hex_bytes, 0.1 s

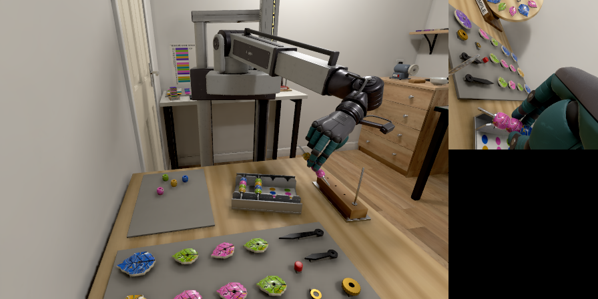R 216 262 505, -46 89 -4, -57 -33 -75, 12, tips 15 34 122, 23 61 123, 6 60 123, -8 28 65, -17 31 57. Camera 372, -1 40 92, 100 2 0

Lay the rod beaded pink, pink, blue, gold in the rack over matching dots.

7D481C8278338738BCFFF800800800800800800800800800800800800800800800
